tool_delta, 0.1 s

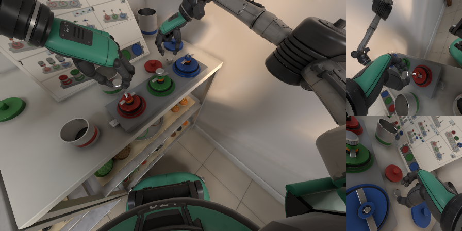R -8 301 490, -1 100 -1, -100 -1 4, 37, tips 15 21 125, 24 73 125, 7 73 125, -10 40 66, -21 39 60. L -137 220 218, -3 98 21, -98 1 -17, 19, tips 15 -31 124, 24 -65 125, 6 -65 125, -10 -43 56, -22 -41 51. Base. Camera 350, 3 87 49, 100 -4 0

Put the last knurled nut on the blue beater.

R500500500500500500501t500500500i500499500m500500500r500500500l500500500 L503491509501499500485t500491498i499505499m501506498r500500500l501501501 B500500500
